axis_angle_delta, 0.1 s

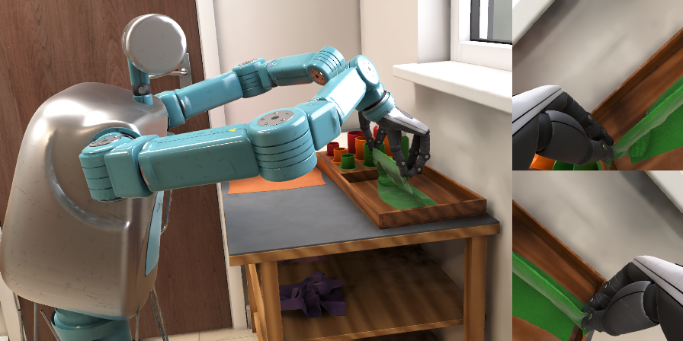R 709 -115 107, 0 0 -100, 100 1 0, 0, tips 15 41 125, 22 51 126, 6 50 126. L 700 97 110, 0 0 -100, -100 -7 0, 0, tips 14 -40 126, 22 -50 126, 3 -48 126. Base. Camera 359 -1169 442, 4 96 -28, 99 -7 -9

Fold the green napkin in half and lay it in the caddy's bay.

right position: -0.7 -0.1 3.2; rotation: 0.00 -0.06 1.00 1.5; thumb: 0.5 3.7 -1.9; index: -0.4 -2.5 -1.3; middle: -0.2 -1.2 -0.7
left position: -1.1 0.0 3.0; rotation: 0.11 0.91 0.41 0.2; thumb: 0.5 -3.9 -1.9; index: -0.4 2.4 -1.3; middle: 0.2 1.2 -0.8
